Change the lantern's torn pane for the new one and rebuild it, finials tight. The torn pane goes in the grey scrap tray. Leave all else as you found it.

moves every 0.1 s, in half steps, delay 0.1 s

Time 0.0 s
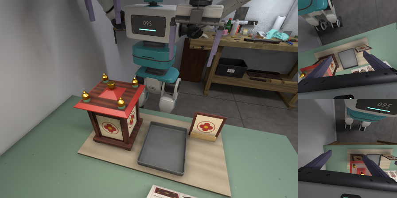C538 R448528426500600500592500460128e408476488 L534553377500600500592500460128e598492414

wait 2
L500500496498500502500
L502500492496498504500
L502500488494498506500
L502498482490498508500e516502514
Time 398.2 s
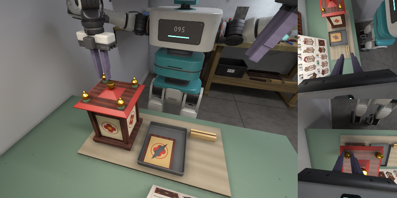C538 R451573381500600500582500443025e414517445 L570538351470595508525500597028e648509379

R500500500500618500500
R500500500500618500500
R500500500500618500500e503486505
R498500501500620500500
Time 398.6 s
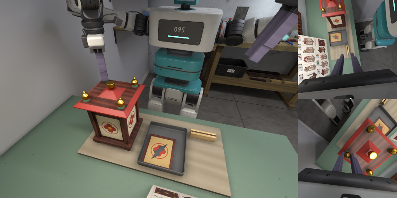C538 R451573381500600500507500400025e414514446 L570538351470595508525500597028e648510379

R498500501500620500500
R498500501500618500500e505484504
R498500501500618500500
R498500501500620500500
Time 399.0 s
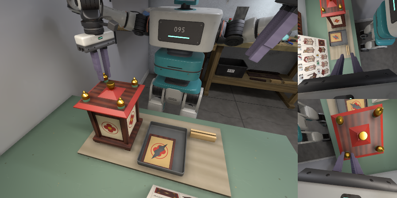C538 R451573381500600500427500432025e415511447 L570538351470595508525500597028e648509379

R498500501500620500500e505484504
R498500501500618500500
R498500501500618500500
R498500501500618500500e509480504
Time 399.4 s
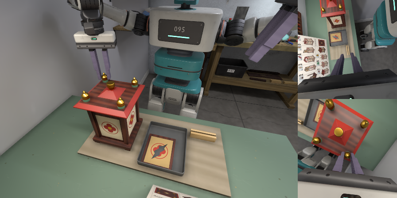C538 R451573381500600500401500515025e416508448 L570538351470595508525500597028e648509379

R498500501500618500500
R498500501500620500500
R500500500500620500500
R500500500500618500500e511478503
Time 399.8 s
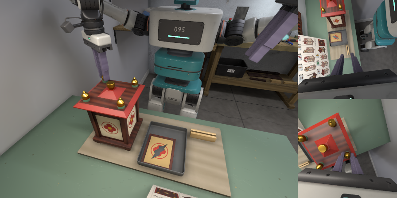C538 R451573381500600500440500580025e417505448 L570538351470595508525500597028e648510379

R500500500500618500500
R500500500500612500510
R500500500500580500508
R500500500500538500500
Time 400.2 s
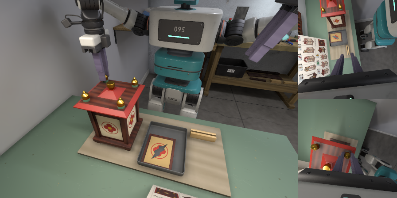C538 R451573381500600500531500595025e420500449 L570538351470595508525500597028e648509379

R500500500500486500500
R500500500500440500500e497506499
R500500500500406500500
R500500500500388500500
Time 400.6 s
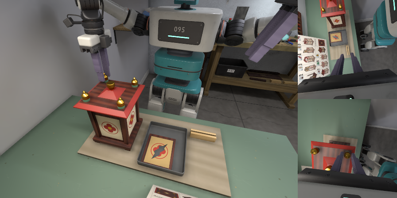C538 R451573381500600500510500599033e419501449 L570538351470595508525500597028e648510379

R500502500500384500500
R500500500500382500500e492516495
R500500500500382500500
R500500500500382500500
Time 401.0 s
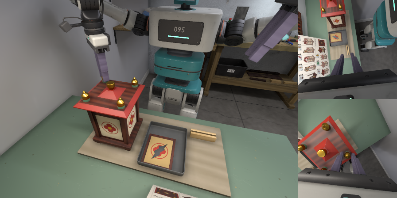C538 R451573381500600500430500571033e417506448 L570538351470595508525500597028e648509379

R500500500500380500500e493516497
R500500500500380500500
R500500500500382500500
R500500500500382500500e495514496
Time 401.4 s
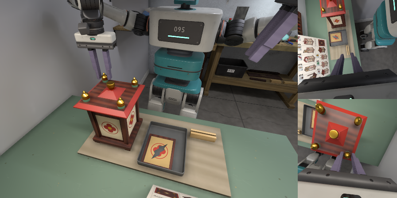C538 R451573381500600500401500489033e415510447 L570538351470595508525500597028e648509379

R500500500500382500500
R500500500500382500500
R500502500500382500500e496512498
R500500500500380500500
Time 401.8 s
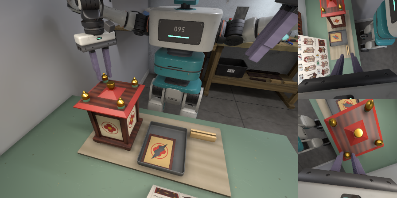C538 R451573381500600500446500416033e414513447 L570538351470595508525500597028e648509379

R500500500500380500500
R500500500500382500500e498510497
R500500500501382502500
R500500500501382502500
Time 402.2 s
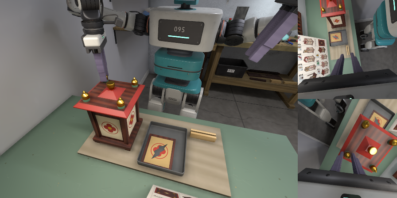C538 R450573381500600500532499405033e414515446 L570538351470595508525500597028e648509379

R500500500502382499500
R500500500502382499500e498510497
R500500500500380500500
R500500500500386500486
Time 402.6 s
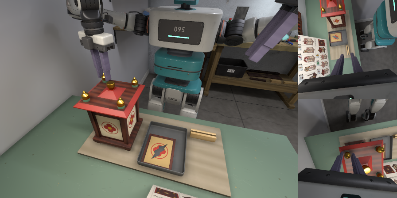C538 R451573381500600500594500465033e413518445 L570538351470595508525500597028e648509379

R500502500500420500500
R500500500500462500500
R500500500500516500500e503490501
R500500500500562500500
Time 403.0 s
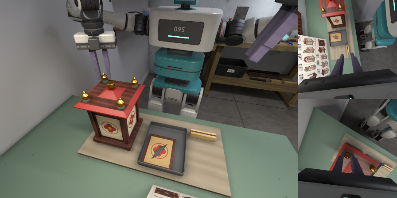C538 R451573381501600500599499511025e413519445 L570538351470595508525500597028e648509379

R500500500498594501500
R500500500500610500500
R500500500500616500500e504486502
R500500500500618500500
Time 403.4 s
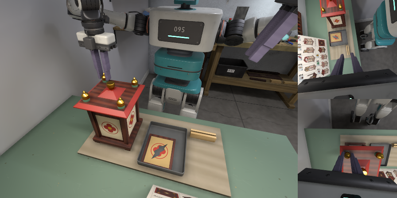C538 R451573381500600500582500443025e413517445 L570538351470595508525500597028e648509379

R500500500500620500500
R500500500500620500500e505482504
R500500500500618500500
R500500500500618500500
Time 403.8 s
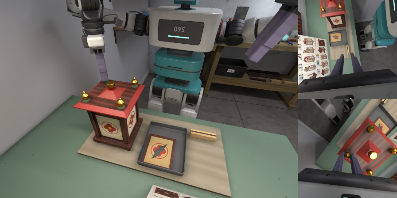C538 R451573381500600500507500400025e414514446 L570538351470595508525500597028e648509379

R500500500500618500500
R500500500500618500500e505484504
R500500500500620500500
R500500500500620500500
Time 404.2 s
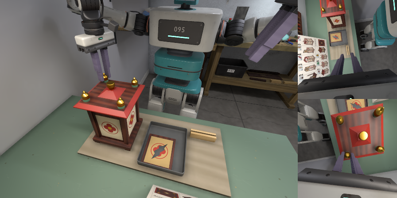C538 R451573381500600500427500432025e415511447 L570538351470595508525500597028e648509379

R500500500500618500500e505484504
R500500500500618500500
R500500500500620500500
R500500500500620500500e508480505
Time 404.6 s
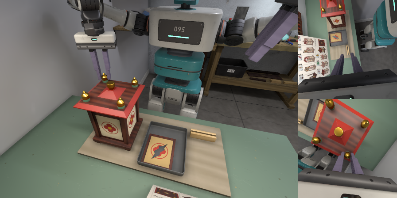C538 R451573381500600500401500515025e416508447 L570538351470595508525500597028e648509379

R500500500498618501500
R500500500498618501500
R500500500500618500500e509480504
R500500500500618500500
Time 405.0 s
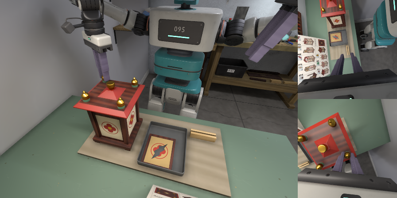C538 R451573381500600500450500586025e418503448 L570538351470595508525500597028e648509379

R500500500500620500500
R498500501500614500500
R498500501500582500500e509482504
R500500500500546500500
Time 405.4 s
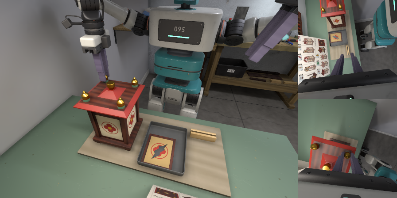C538 R451573381500600500530500596026e420500449 L570538351470595508525500597028e648509379

R500498500500520500500
hold
R500500500500502500500
hold
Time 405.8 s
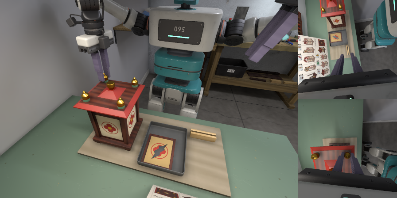C538 R451573381500600500542500591025e420499449 L570538351470595508525500597028e648509379

R500498500500504500500
R500498500500516500500
R500498500500530500500
R500500500500536500500
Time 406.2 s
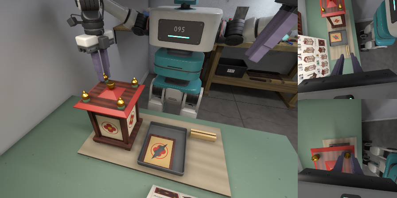C538 R451573381500600500549500587025e420499449 L570538351470595508525500597028e648509379

R500500500500532500511
R500500500500518500500
hold
hold
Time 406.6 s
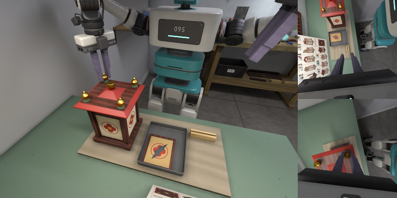C538 R451573381500600500564500577036e421498449 L570538351470595508525500597028e648509379

R500500500500502500500
hold
hold
hold
R500488500
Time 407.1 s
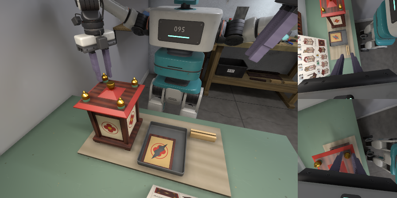C538 R451573381500600500565500576036e421498449 L570538351470595508525500597028e648509379

R498474501
R494456506
R488446514500500500524
R472440531
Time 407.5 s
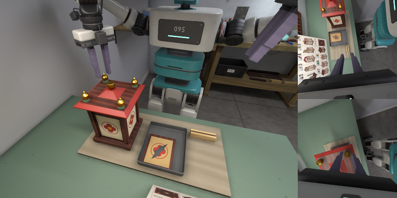C538 R450568381500600500565500576036e421497451 L570538351470595508525500597028e648509379

R455438546
R442434559
R439430565e488506566
R443434560e493504558
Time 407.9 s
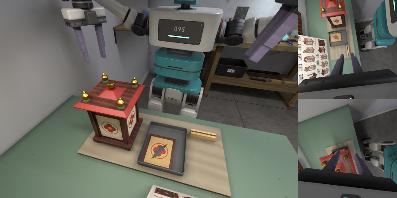C538 R439552392500600499565500576060e418497466 L570538351470595508525500597028e648510379

R450444553
R464462538
R478478522
R489490509
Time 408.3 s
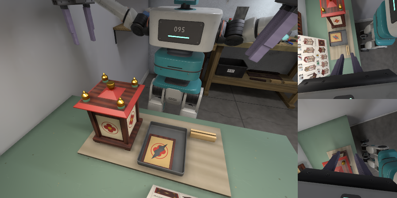C538 R430542402500600500565500576060e417499473 L570538352470595508525500597028e648509379

hold
hold
hold
hold
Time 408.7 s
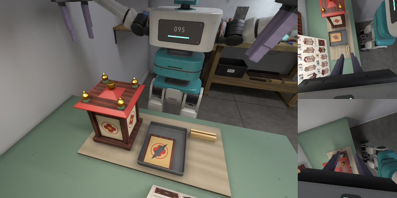C538 R429541403500600500565500576060e417498472 L570538351470595508525500597028e648509379

hold
hold
hold
hold
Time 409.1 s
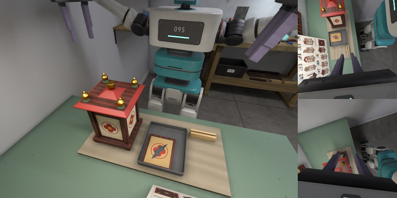C538 R429541403500600500565500576060e417498472 L570538351470595508525500597028e648509379

hold
hold
hold
hold
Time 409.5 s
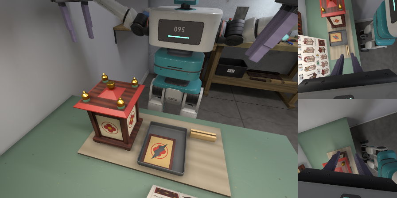C538 R429541403500600500565500576060e417498472 L570538351470595508525500597028e648509379

done
